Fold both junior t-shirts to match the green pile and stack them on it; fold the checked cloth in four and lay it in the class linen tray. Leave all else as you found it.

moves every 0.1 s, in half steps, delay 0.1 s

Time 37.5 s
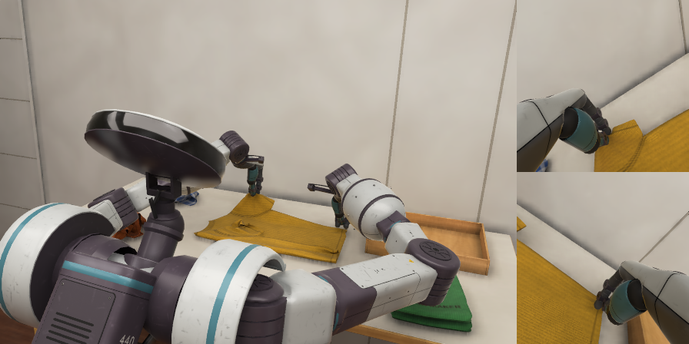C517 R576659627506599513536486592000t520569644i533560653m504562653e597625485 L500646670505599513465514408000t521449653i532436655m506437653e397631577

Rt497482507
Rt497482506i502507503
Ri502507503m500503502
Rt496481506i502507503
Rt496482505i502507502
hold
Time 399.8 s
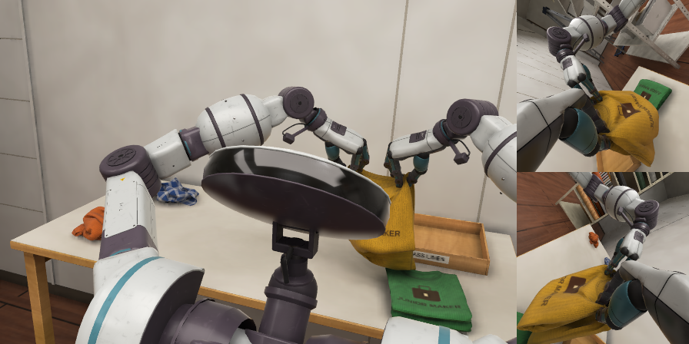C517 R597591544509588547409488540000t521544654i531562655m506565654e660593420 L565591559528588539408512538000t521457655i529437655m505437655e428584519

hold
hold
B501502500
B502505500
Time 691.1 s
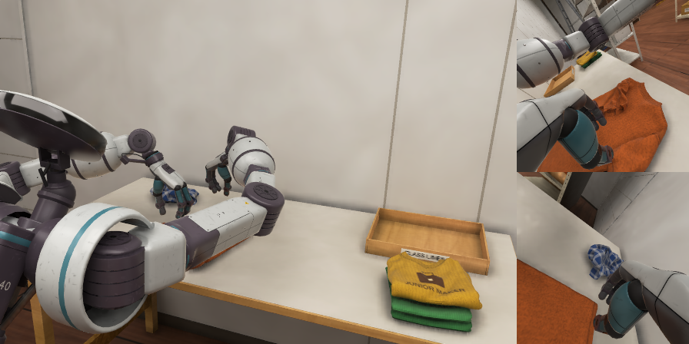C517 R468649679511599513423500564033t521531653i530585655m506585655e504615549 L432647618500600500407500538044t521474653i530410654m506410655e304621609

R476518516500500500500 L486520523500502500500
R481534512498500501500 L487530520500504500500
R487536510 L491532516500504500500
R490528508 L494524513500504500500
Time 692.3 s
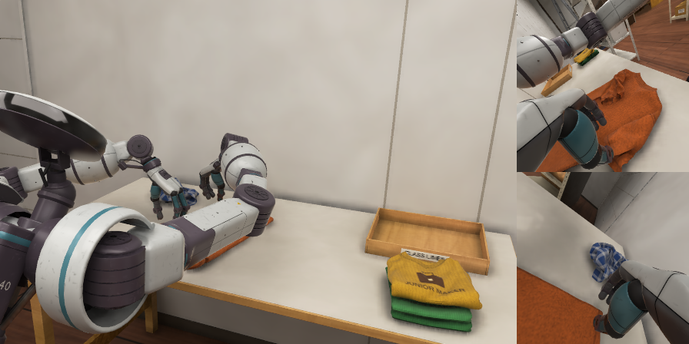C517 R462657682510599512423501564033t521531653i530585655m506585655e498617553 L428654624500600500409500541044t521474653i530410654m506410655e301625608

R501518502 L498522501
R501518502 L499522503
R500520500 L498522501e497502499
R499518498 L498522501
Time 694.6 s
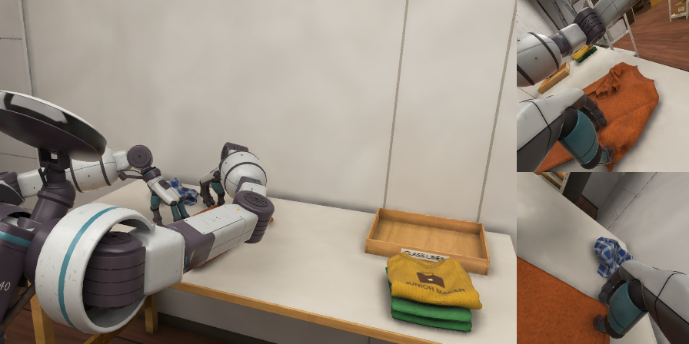C517 R462665683510599512423500564033t521531653i529584654m506585655e498623553 L427663624500600500409500541044t521474653i530410654m506410655e300628607

Ri501500501
Rt500502500i501499501m500498500
R504508499t500505500i500496500m500494500
R505508496t500505500i500494500
R507508495t500505500i500493500m500494500
R509508494t500504500i500493500m500494500
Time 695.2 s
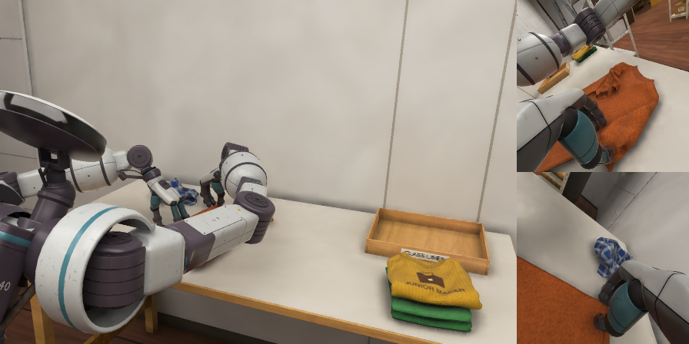C517 R463665682510599512423500564026t521535653i530583655m506580655e498623552 L427663624500600500409500541044t521474653i530410654m506410655e300628607

R509508496t500504500i500492499m500494500
R509510496t500504500i500491499m500494500
R507508495t500504500i500492499m500494499
R507508495t500504500i500494500m500494500
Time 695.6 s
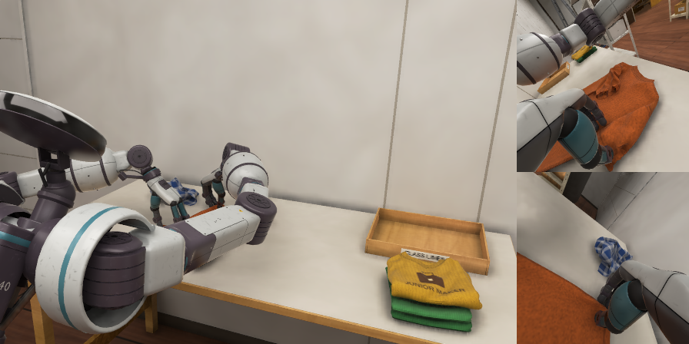C517 R464665682510599512423500564014t522540653i530575655m506573655e500623552 L427663624500600500409500541044t521474653i530410654m506410655e300628607

R507508495t500504500i500494500m500494500
R507508495t500505500i500494500m500495500
Rt500505500i500492499m500494500
Rt500505500i500492499m500494500
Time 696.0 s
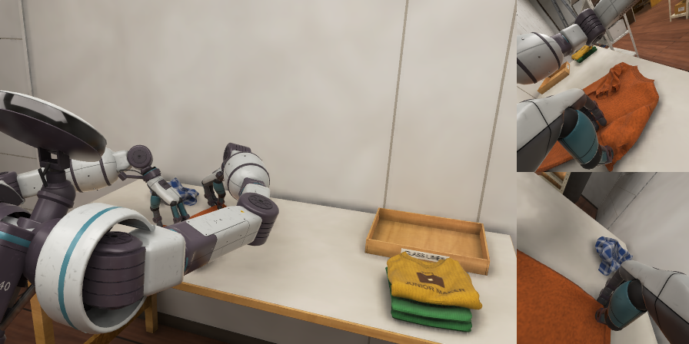C517 R465665681510599512423500564003t522545653i529570656m506566655e501623551 L427663624500600500409500541044t521474653i530410654m506410655e300628607

Rt500505500i500492499
Rt500506499
Rt500504499m500498499
Rt501512496i500491497m500496497
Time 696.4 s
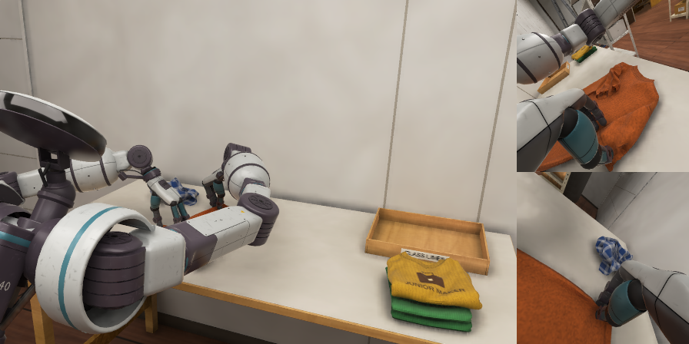C517 R465665681510599512423500564000t522546654i530565655m506562656e501623551 L427663624500600500409500541044t521474653i530410654m506410655e300628607

Rt501520493i499486495m501494496
Rt502525491i499483493m501493496
hold
hold
hold
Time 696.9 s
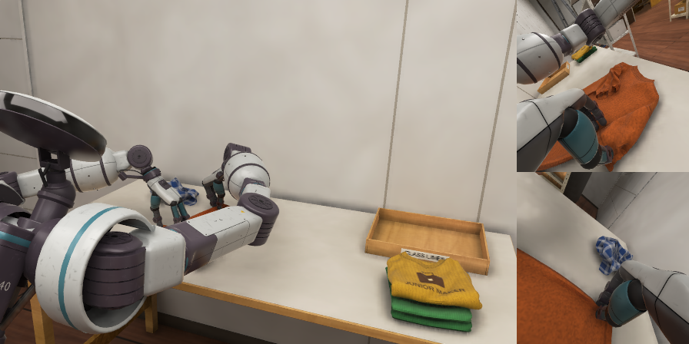C517 R465665680510599512423500564000t522547654i530564655m506560654e501623551 L427663624500600500409500541044t521474653i530410654m506410655e300628607

hold
Lt500494500i500503500m500504500
Lt500493500i500504500m500505500
Li500504500m500505500
Lt500495500i500504500m500505500
Lt500495500i500504500m500505500
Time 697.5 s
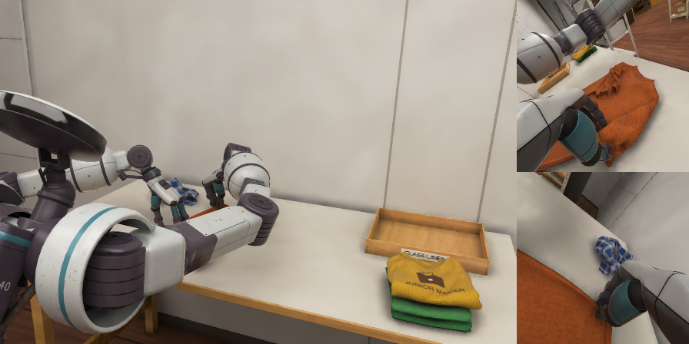C517 R465665680510599512423500564000t522547654i530564655m506560654e501623551 L427663624500600500409500541034t521468653i530413654m506414655e300628607

Li500504500m500505500
Lt500496500i500504500m500505500
Lt500495500i500504500m500505500
Lt500495500i500504500m500505500
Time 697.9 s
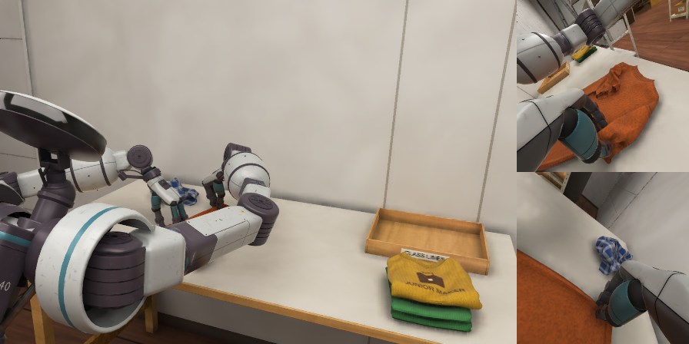C517 R465665680510599512423500564000t522547654i530564655m506560654e501623551 L427663624500600500409500541024t521464653i530418654m506420655e300628607

Lt500495500i500504500m500506500
Lt500495500i500504500m500506500
Lt500495500i500504500m500506500
Lt500495499i500504500m500506499
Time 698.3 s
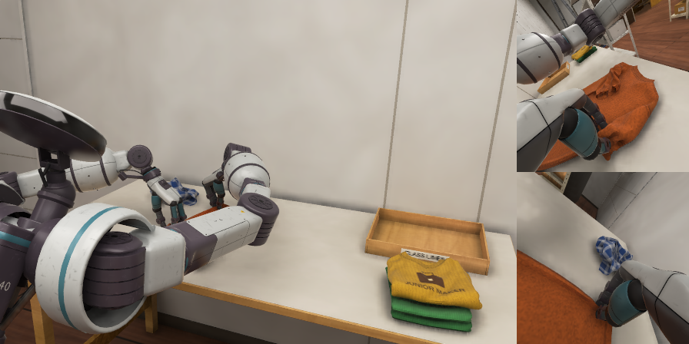C517 R465665680510599512423500564000t522547654i530564655m506560654e501623551 L427663624500600500409500541013t522458654i530423654m506427655e300628607

Lt500494499i500504500m500506499
Lt500495500i500505500m500506500
Li500505500
Lt500496500i500505500m500505500
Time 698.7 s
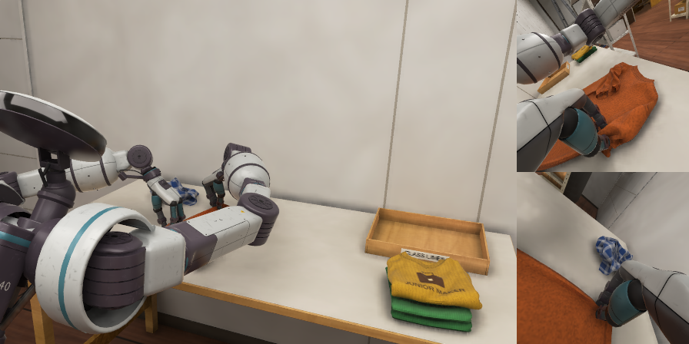C517 R465665680510599512423500564000t522547654i530564655m506560654e501623551 L427663624500600500409500541002t522453653i530427655m506433655e300628607

Lt500493499i500506500m500506499
Lt500494499i500506500
Lt500496499i500507499
Lt500494498i500508498m501503498
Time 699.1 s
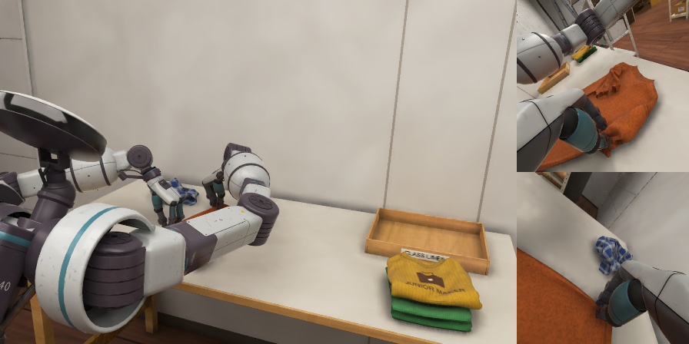C517 R465665680510599512423500564000t522547654i530564655m506560654e501623551 L427663624500600500409500541000t521453655i530431656m505436656e300628607

Lt501487496i499508497m501506497
Lt502479493i499511495m501508496
Lt502474491i499514494m501509495
hold
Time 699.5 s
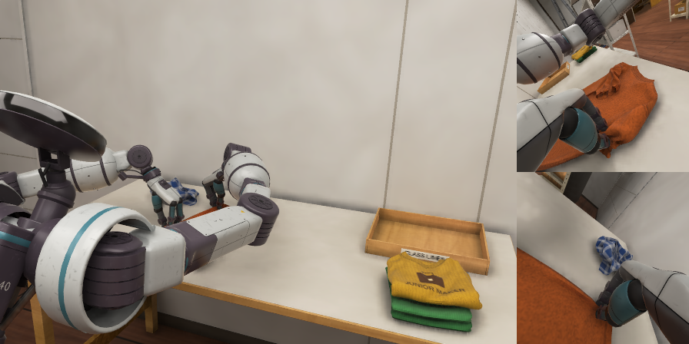C517 R465665680510599512423500564000t522547654i530564655m506560654e501623551 L427663624500600500409500541000t521454654i530433655m506437656e300628607

hold
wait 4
R503506501 L497488499
R503502501 L495476498
R504500499 L490468496
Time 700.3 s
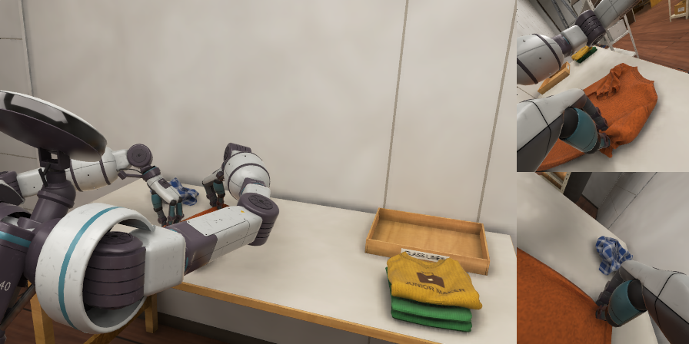C517 R465665681510599512423500564000t522547654i530564655m506560654e501623551 L427661624500600500409500541000t522453654i531433655m506437655e300628607

R504496499 L484466493499500503500
R504494499 L481468490
R502492499t501518494i499487495m500495498 L478472487
R502492499503500501500t501512496i500490496m500497498 L471478486e470486490
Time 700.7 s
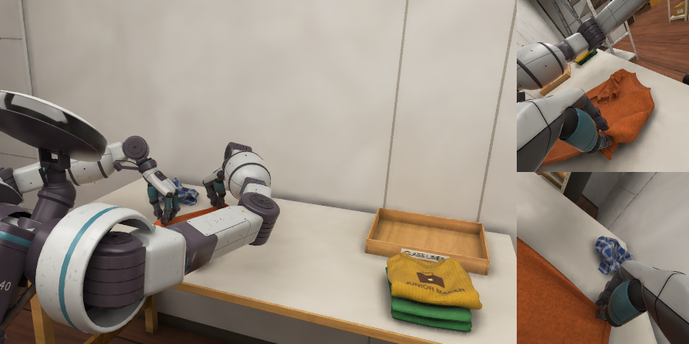C517 R466664680510599512423501564000t522547654i530564655m506560654e501623550 L424654622499600500409499541000t522453654i531433655m506437655e298625607

R504490499503500503500 L464482486e465486488
R505490496504500505500 L464486484e464492486
R505492496505498507500m501497499 L467490481e464492486
R506492498504498505500 L471494481e471496488
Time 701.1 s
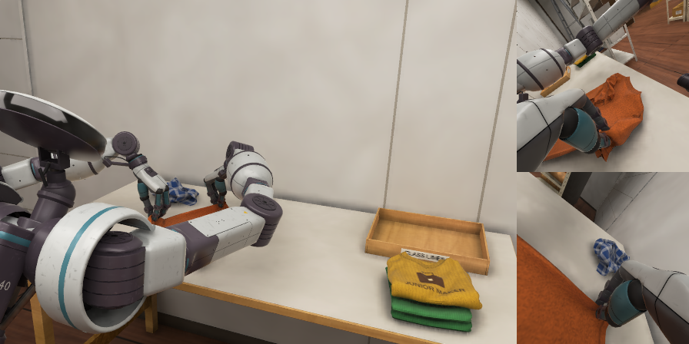C517 R466662680508599514423497564000t522548654i531565655m505560654e503623549 L416650619500600500409500541000t522453654i531433655m506437655e291622604

R506494498504500505500t500514496i498488496 L479498485e477498490
Rt500516495i498487495m500496498 L487500490e487500494
Rt501518494i498485495m500495498
Rt501520493i499484494m500494497
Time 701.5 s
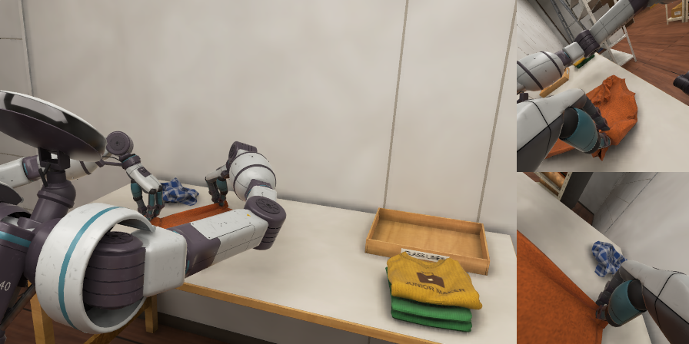C517 R467661679505598517423493564000t522547654i530565656m506560654e505624547 L412650616500600500409500541000t522452654i531433655m506437655e286622602

Rt502522492i499483494m501494497
Rt502523491i499482493
R502498499 L502498499
R504496499501498502500 L507494497
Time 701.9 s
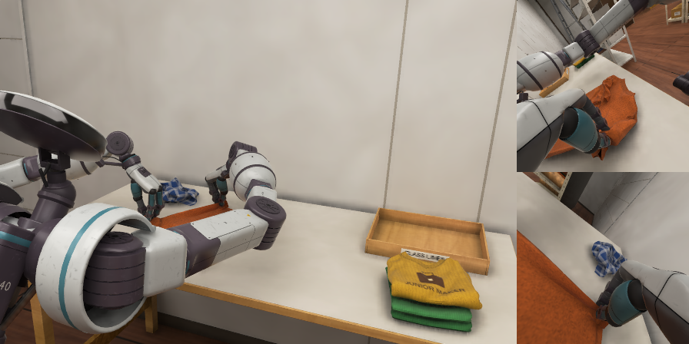C517 R467661679505598517423493564000t521547654i528564655m506560654e505624547 L412650616499600500409500541000t522452654i531433655m506437655e286622602

R507494497 L514490492501500502500
R510490494503498503500 L524486486501500504500
R513486490505498507500 L532482483502500506500
R517488489506498509500 L539482480503500507500
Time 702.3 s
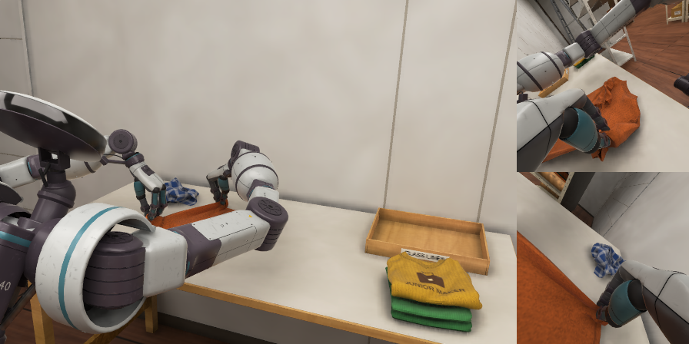C517 R468659678503598518422490562000t521547654i527564655m506559654e507625546 L416648614498600500409498541000t522452654i531433655m506437655e289621603

R520490490507498508500 L540484477503500507500
R520492490507498506500 L542486475503500507500e546480518
R519494488505498507500 L543486474503500507500e551478518
R519494488505498507500 L543490472504500509500e548482517
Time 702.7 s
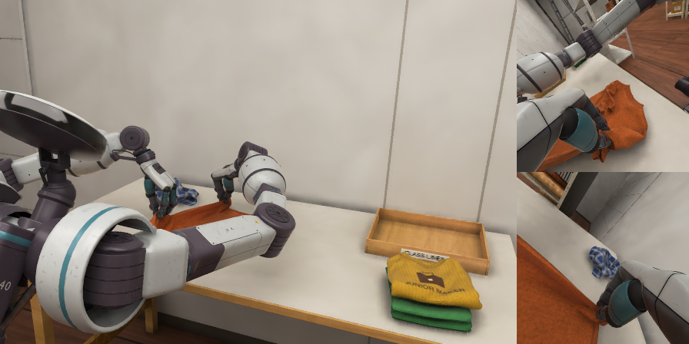C517 R472656676497597523422483561000t521547654i527564655m506559654e511627542 L425644610492600503409492541000t522452654i531433655m506437655e299618608

R519500488505498507500 L543494472504502509500
R520500490507500508500 L543498474506502509500
R522504489507500508500 L542506475506500509500
R521508487505498507500 L541514473504500509500
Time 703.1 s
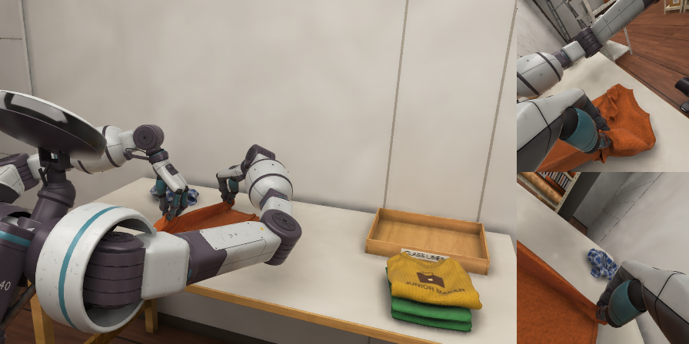C517 R476656674492596527423476559000t521546654i527563655m506559654e515631538 L434643604485599506410484541000t522452654i531433655m506437655e310614611

R521508487505498507500 L539518474504500509500
R521510487505498507500 L537520474504500509500e549490508
R520510490505498507500 L537524474504500509500
R518510491505498507500e512512482 L536526477506500509500
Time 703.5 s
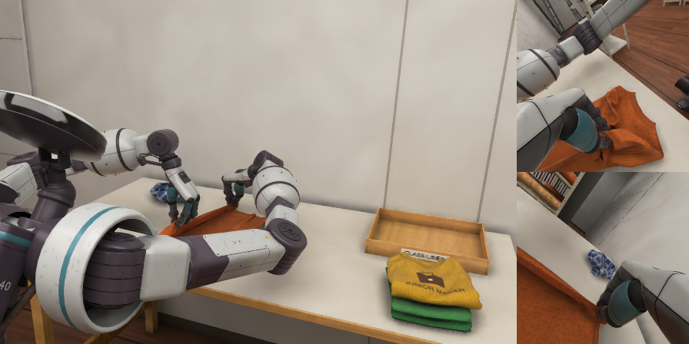C517 R480657671487594531424471557000t521546654i527563655m506559654e518635534 L442647599478597509412476540000t522452654i531433655m506437655e322613614

R515512490505498507500 L532530478506500509500
R516510491506500504500 L529532480504500509500
R512512493506500504500 L525532481504500509500
R510510494 L520526485502500506500
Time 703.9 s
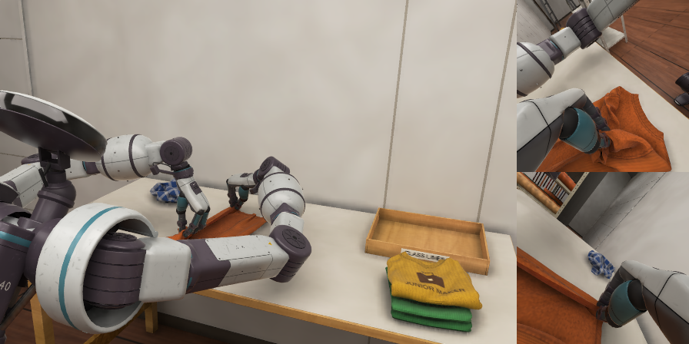C517 R483660669483592534424465556000t521546654i527563655m506559654e521638530 L448654595471595512414469539000t522452654i531433655m506437655e332613615

R507506497501498504500 L513520490501500504500
R504502499 L507512495
R500502500500500500500
hold
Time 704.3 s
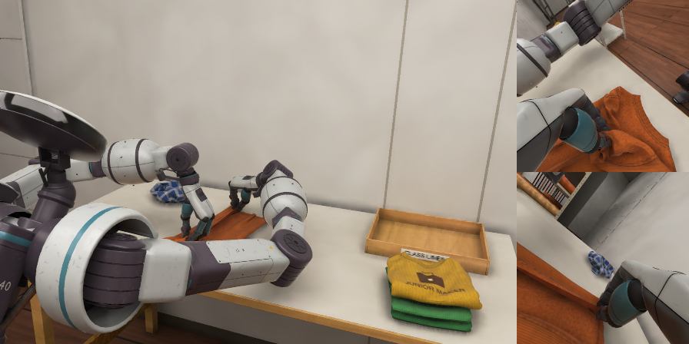C517 R484661668480592535425463555000t521546654i527563655m506559654e521641529 L451657593469594513414466539000t522452654i531433655m506437655e337614615

hold
R500502500t503524492i502484494 L500504500502500499500m500508496
R501506502t502515494i502492497m500502498 L501508502t501485495i499507497m500502498
R503506501t501499498i502510501m500514500 L501508504t500502498i499493499m500489499
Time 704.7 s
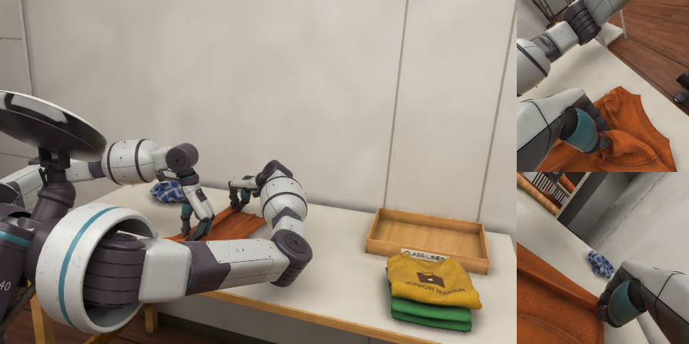C517 R484661668481592535425463555000t522546654i529563655m506560654e521641528 L451658593469594514414466539000t521452654i531433655m505437655e337614615

R502506499t499488499i500519501m500525502 L501508504t500513499i499485500m500479501
Rt500486499i500520500m500519501 Lt500517499i499484499m500481500
Ri500518499m500511500 L500502500502500499500i500489500
Rt500495500i500506499 Lt500506500m500497499
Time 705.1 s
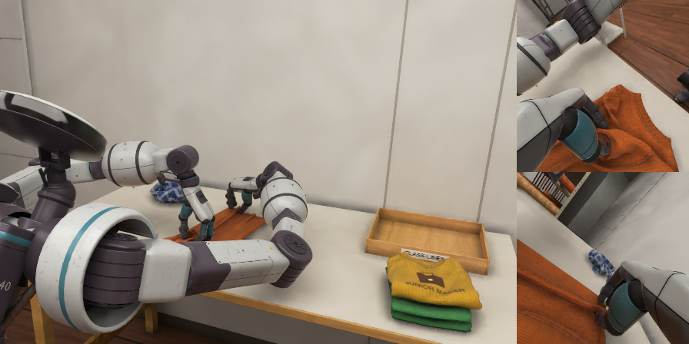C517 R485662668481592535425463555025t521535653i530581655m506581655e521641528 L451659594469594514414466539026t521464653i530418655m505418655e337615615

Ri500501499
Ri500498500m500501500
hold
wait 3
R507500495 L510500494
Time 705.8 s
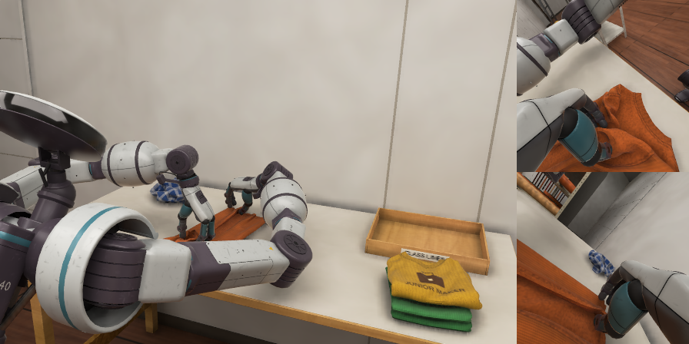C517 R485662668481592535425463555030t521533653i530584655m506583654e521641528 L451659594469594515414466538031t521468653i530416654m506416654e337615615

R517500489 L520498485498498501500e522492500
R529500482501502502500 L530494477
R537498479 L534488473
R540492475497500497500 L533482474498500494500
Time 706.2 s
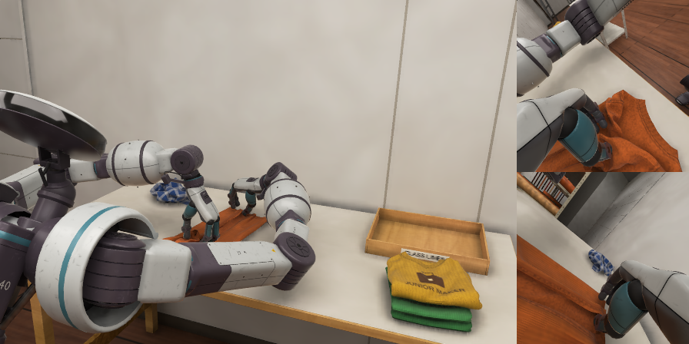C517 R489662666481591535426463555030t521533653i530584655m506583654e523642526 L456658590469594514414466538031t521468653i530416654m506416654e341613615

R538482476493500494500 L526474479496500489500
R529472475493504492500 L507464484492500486500
R523464476492506490500e526464483 L488456487491500484500
R518456475492508490500e524458484 L477452490493500481500e448498504
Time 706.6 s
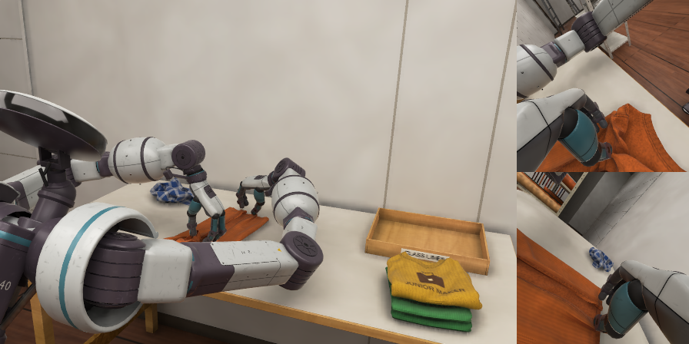C517 R497658660485594532425468558030t521533653i530583655m506583654e527639522 L460652586476597510412474539031t521468653i530416654m506416654e344614615

R516452476492510490500e522458485 L473454492493500481500
R514454475491510493500 L472458494491498484500
R515460472491510493500 L470468495493496488500
R515462472491512495500 L468470500493492488500
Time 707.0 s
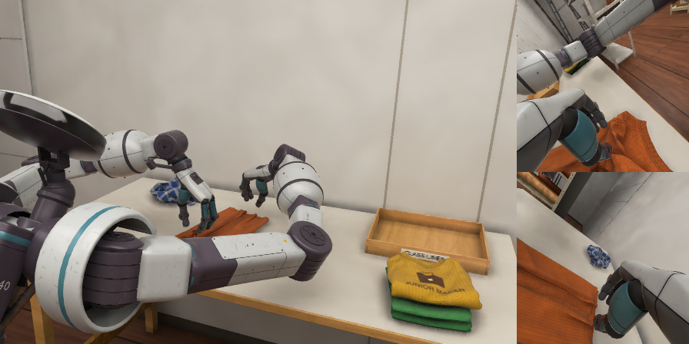C517 R501648655494596527428477565030t521533653i530583655m506583654e532630518 L455642584489599505409488539031t521468653i530416654m506416654e333614615

R514460471490512497500 L461472500494486490500
R511460470491514499500 L454476503496482491500
R507464469491514499500 L454480503496480491500
R507472474493512499500 L461486505497482493500
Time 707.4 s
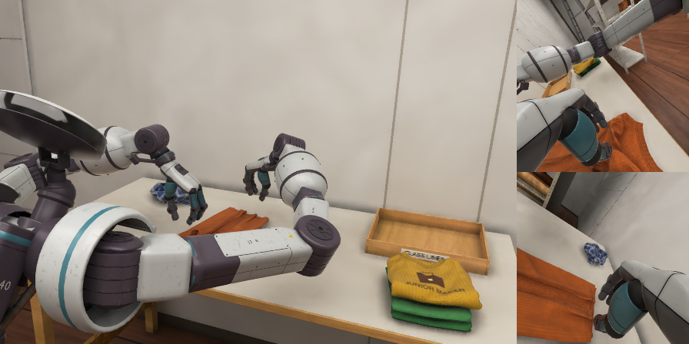C517 R504640648498598521434483573030t521533653i530583655m506583654e536624514 L446636584497600501404497529031t521468653i530416654m505416654e320614613

R505478481494508500500 L472492505499486496500
L486496502e477492496
R504498499e503490497
L502502499500500500500
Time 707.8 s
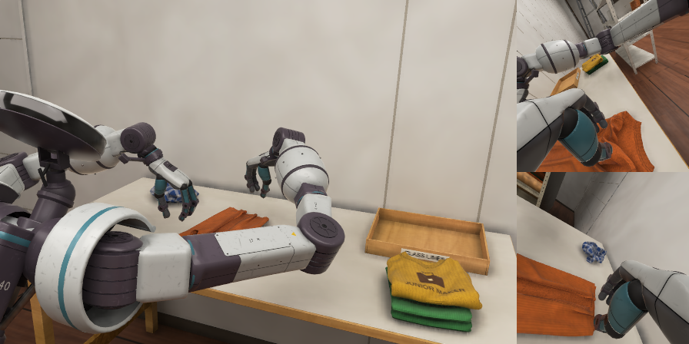C517 R504636644499598517438486577030t521533653i530583655m506583654e538621511 L441635584500600500402500521031t521468653i530416654m505416654e310614611

hold
R497500497500502500500t500498500i500502500m500502500 L498500501t500502500i500498500m500498500
R496498489500504500500t500495500i500505500m500505500 L497500503500498500500t500505500i500495500m500495500
R495494476498506501500 L494500502500494500500
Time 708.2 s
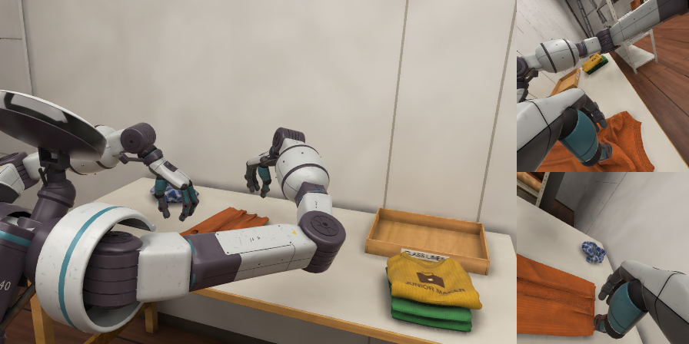C517 R504636644499598517439486578032t521532653i530584655m506584654e539620511 L441635584500600500402500521032t521468653i530415655m505416654e310614611

R493488462497508499500 L490500502500490500500
R491484450497512499500 L484498504500488500500
R484484439496516500500 L482498503500486500500
R479486433494518500500 L480500504501486502500
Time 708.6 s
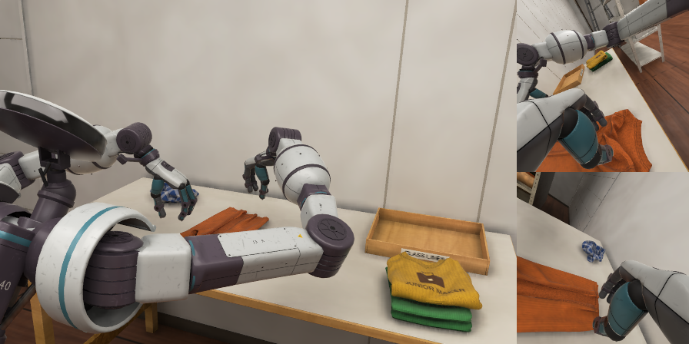C517 R503633635501599516445488582040t521528653i530588655m506588654e542619504 L438635585500600500401500513040t521472653i530412655m505412654e307613611

R478488429496518501500e525486445 L481500506501484502500
R477490432496518501500e523482445 L481500506498484501500
R475490432494516502500 L482500503500484500500
R473492433494516502500 L482500503501484502500
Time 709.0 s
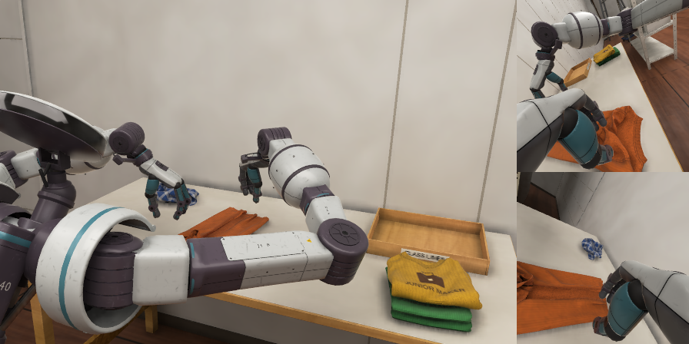C517 R498631620503599512457490590040t521528653i530588655m506588654e548617492 L434635586500600499400500501040t521472653i530412655m505412654e302613609

R473496433494518502500 L484500502501484502500
R471498434494518502500 L486500502500484500500
R469500435494516502500 L486502503500482500500e484488493
R465502434494516502500 L484504502501482502500
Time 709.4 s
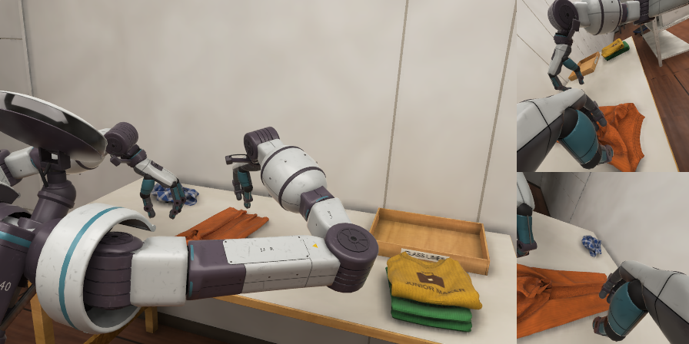C517 R492630605503600509469492595040t521528653i530588655m506588654e551615482 L431635586499600499401499488040t521472653i530412655m505412654e298612608

R462506431494518502500e507486465 L484506502501484502500
R457510431494518502500 L486510502498484501500
R456510434494518502500 L486512502500482500500
R455514436495518504500 L486516502501482502500
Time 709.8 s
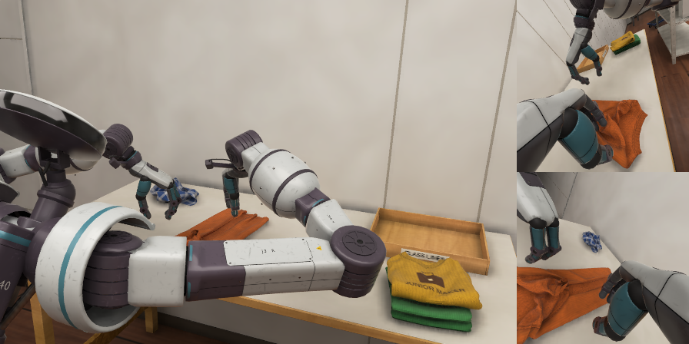C517 R483631589502600505483495598040t521528653i530588655m506588654e553613474 L427636587498600499403498476040t521472653i530412655m505412654e295610606

R454516439495516504500 L487516501501484502500
R455520441494516502500 L489518500500484500500
R456520449496516501500e501494497 L489520500500484500500
R458522454496514501500e498494505 L491522499501484502500
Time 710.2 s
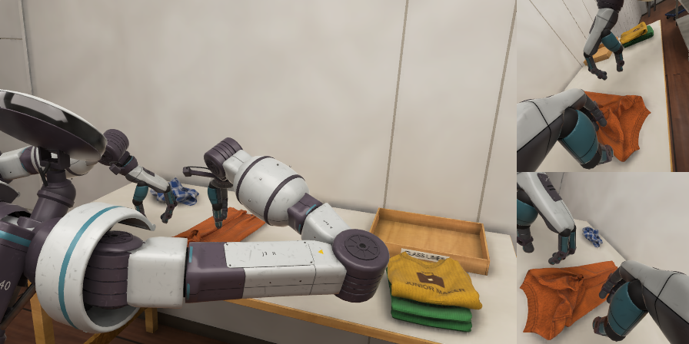C517 R473635576501600502496498600040t521528653i530588655m506588654e553614470 L425640587498600499407498463040t521472653i530412655m505412654e292611605

R461526462494514502500e497500514 L495524498501484502500
R464532469494512500500 L499526496499484503500
R465544477494510500500 L502534495499486503500
R465556482494510500500 L506540493500486500500e512510504
